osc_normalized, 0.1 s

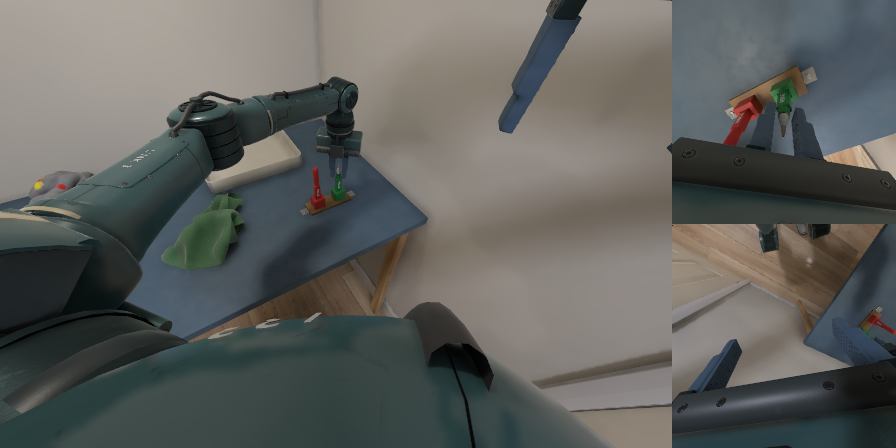R 337 -103 440, 0 0 -100, 0 100 0, 110. L 622 209 104, -1 1 -100, 16 -99 -1, 21. Base. Head 20 50. Camera 102 26 534, 60 22 -77, 34 -94 0

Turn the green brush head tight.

[0.000, 0.000, 0.000, 0.000, 0.000, 0.000, -1.00, 0.000, 0.000, 0.000, 0.002, -0.007, 0.322, 0.61, 0.000, 0.000, 0.000, 0.000, 0.000]
